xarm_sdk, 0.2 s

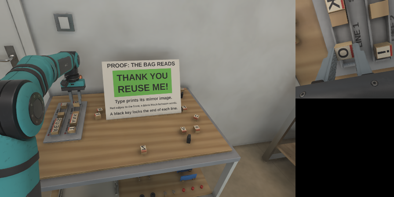R 846 59 73, -17 -2 -98, -9 100 0, 29. Camera 47 -225 631, 82 -11 -56, -9 -99 5
arm.set_servo_cartesian([845.6, 59.4, 72.8, -179.9, -10.1, -174.6])
arm.set_gripper_position(224)

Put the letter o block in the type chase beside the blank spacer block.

arm.set_servo_cartesian([845.5, 59.6, 55.4, -179.9, -10.1, -175.0])
arm.set_gripper_position(154)
